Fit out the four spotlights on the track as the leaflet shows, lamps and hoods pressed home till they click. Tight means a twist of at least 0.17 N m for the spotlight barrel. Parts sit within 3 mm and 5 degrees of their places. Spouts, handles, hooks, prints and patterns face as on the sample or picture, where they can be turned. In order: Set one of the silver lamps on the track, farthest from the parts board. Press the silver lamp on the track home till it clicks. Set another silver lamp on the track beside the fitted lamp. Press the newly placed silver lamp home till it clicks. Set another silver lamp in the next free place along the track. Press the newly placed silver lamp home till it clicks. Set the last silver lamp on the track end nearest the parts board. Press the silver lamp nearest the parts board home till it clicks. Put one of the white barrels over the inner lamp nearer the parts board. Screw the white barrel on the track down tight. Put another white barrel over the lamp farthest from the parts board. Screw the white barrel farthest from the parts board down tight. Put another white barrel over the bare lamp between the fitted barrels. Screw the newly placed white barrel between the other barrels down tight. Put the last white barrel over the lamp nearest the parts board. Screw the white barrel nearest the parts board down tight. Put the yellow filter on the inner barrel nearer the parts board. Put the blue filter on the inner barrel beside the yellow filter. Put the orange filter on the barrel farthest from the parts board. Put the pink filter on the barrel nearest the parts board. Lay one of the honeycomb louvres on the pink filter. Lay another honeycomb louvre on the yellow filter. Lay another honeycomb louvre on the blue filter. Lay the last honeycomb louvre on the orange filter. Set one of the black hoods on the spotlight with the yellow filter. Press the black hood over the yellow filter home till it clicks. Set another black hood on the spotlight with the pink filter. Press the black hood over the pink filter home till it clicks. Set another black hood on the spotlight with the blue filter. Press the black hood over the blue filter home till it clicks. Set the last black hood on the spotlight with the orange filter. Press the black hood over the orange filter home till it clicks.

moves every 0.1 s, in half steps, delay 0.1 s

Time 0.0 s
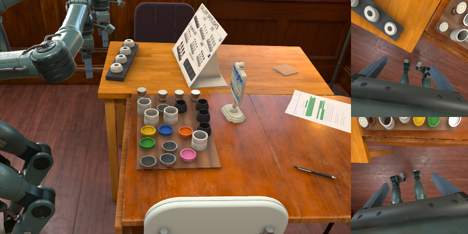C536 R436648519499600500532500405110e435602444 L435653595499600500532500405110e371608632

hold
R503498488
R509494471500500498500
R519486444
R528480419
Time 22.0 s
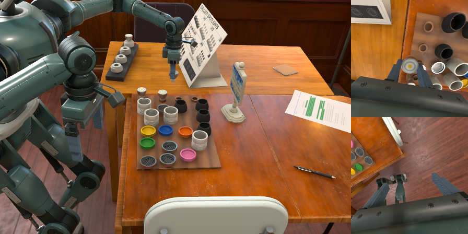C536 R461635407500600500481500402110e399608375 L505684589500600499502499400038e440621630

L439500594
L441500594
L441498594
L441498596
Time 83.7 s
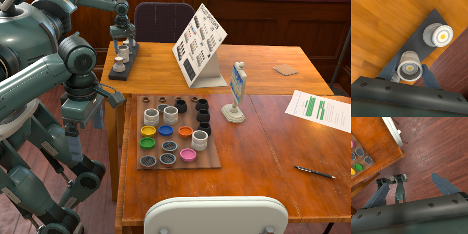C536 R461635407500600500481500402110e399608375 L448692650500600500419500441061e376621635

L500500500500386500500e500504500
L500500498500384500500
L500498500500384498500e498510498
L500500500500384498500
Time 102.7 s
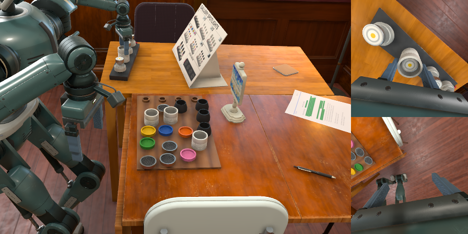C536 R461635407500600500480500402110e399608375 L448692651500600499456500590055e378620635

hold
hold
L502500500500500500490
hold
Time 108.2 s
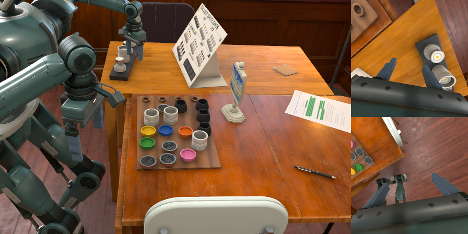C536 R461635407500600500481500402110e399609375 L467683613499600500426499567066e401619639

L552512397498486498500
L552512395498486500500
L554512394500486500500
L554512396500484500500
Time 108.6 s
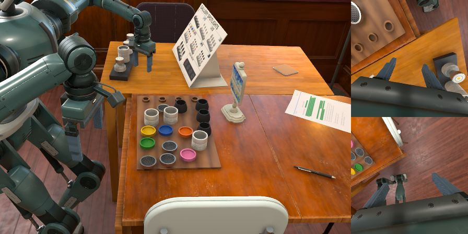C536 R461635407500600500480500402110e399609375 L478685591499600500419500559066e423621636

L552512397498484500500e611504459
L550510397498486498500
L553510399500486498500
L552512397500486500500
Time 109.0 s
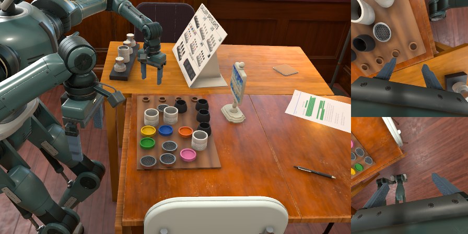C536 R461635407500600500481500402110e399608375 L489688570500600500413500550066e446623626

L552512397498486500500
L550512397498486500500
L551512401500486498500e574506415
L547510407500486498500
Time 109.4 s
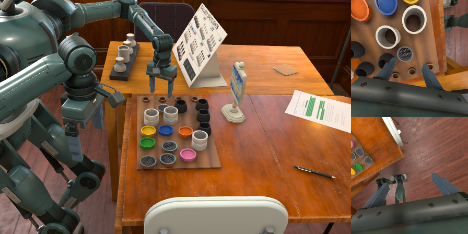C536 R461635407500600500480500402110e399608375 L500690548499600500409499540066e464625609

L537506428500490498500
L523506452498494500500
L512502477
hold
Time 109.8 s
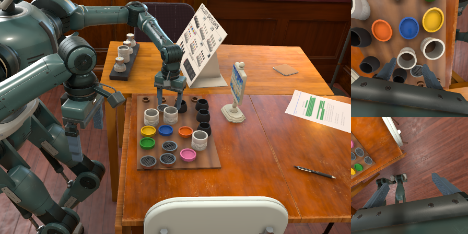C536 R461635407500600500481500402110e399608375 L507692535499600500406499534066e470626598

hold
hold
L502500500
L502502500
L505510506502498500500
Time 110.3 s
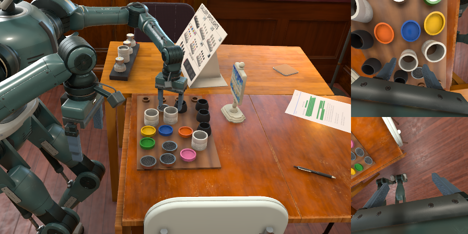C536 R461635407500600500481500402110e399608375 L508692535500600499406500534066e470626598

L505522510502498498500
L505534508
L502542504
L500538500
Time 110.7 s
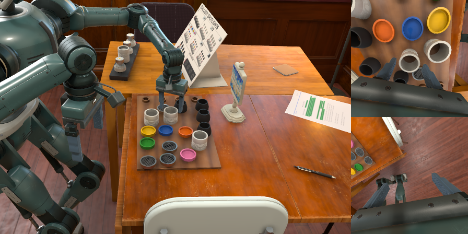C536 R461635407500600500481500402110e399608375 L508697536501600500406500534066e470629598

L500530500
L500518502
hold
hold
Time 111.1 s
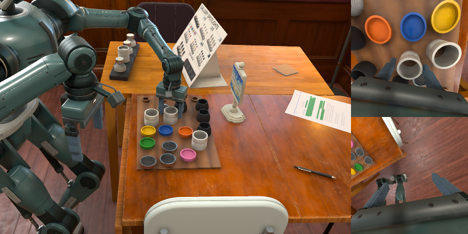C536 R461635407500600500480500402110e399608375 L508702536501600500406500534066e470631598

hold
L500498500500500500460
L500498500500500500460
L500500498500500500460
L500500500500500500460
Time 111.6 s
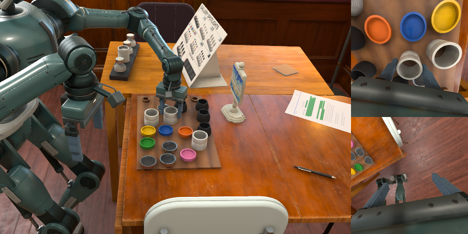C536 R461635407500600500481500402110e399608375 L508702536501600500406500534054e470631598

L500500500500500500490
L500500500500500500490
L500490500500500500490
L500474500
